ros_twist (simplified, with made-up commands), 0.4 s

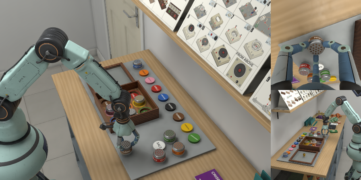R 433 -224 928, 0 1 -100, 76 65 1, 44, tips 0 -29 146, 26 15 146, -26 15 146. Base. Camera 123 -1206 2052, 28 73 -62, 92 -39 -5

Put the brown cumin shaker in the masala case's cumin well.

twist: {linear: {x: 0.005, y: 0.063, z: 0.165}, angular: {x: 0.00, y: -0.01, z: 0.09}}
gripper: {position: 0.029}
thumb: {thumb_x: 0.000, thumb_y: 0.009, thumb_z: -0.005}
index: {index_x: -0.011, index_y: -0.008, index_z: -0.008}
middle: {middle_x: 0.013, middle_y: -0.008, middle_z: -0.008}
cmd_vel: {linear: {x: 0.000, y: 0.000}, angular: {z: 0.000}}
